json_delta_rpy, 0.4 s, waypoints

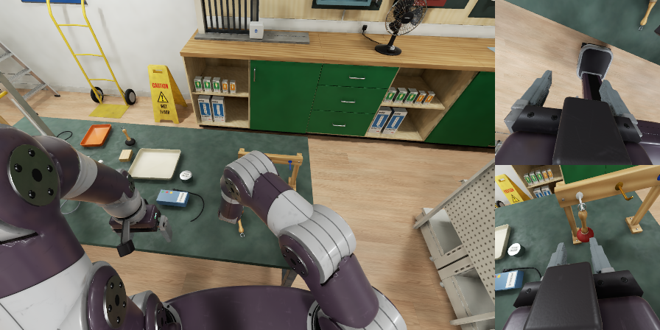R 555 1 181, 85 -15 -51, -18 -98 -1, 46. L 285 250 316, 0 1 -100, 0 -100 -1, 94. Base. Camera 17 -6 900, 66 -2 -75, -4 -100 0

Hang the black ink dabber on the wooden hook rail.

{"right": {"position": {"x": 0.8, "y": 1.0, "z": -0.4}, "rotation": {"roll": -0.1, "pitch": 0.1, "yaw": -0.1}}, "left": {"position": {"x": 0.9, "y": 1.1, "z": -0.5}, "rotation": {"roll": -0.4, "pitch": -0.1, "yaw": -0.1}}, "base": {"forward": 40.9, "left": 53.8, "turn_left": 1.2}}
